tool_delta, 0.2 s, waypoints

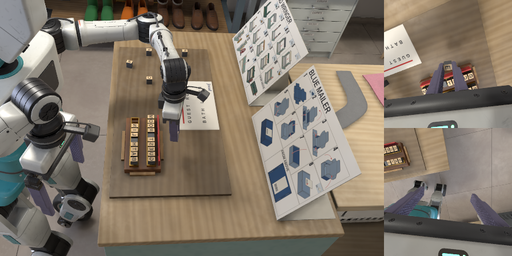R -211 716 420, 0 100 0, -25 0 -97, 128. L 34 895 720, 7 100 -2, -13 -1 -99, 21. Base. Camera 1893, 8 76 64, 100 -10 0

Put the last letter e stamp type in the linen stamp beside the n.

R500499500500500500500 L428462495500494583497 B500500500
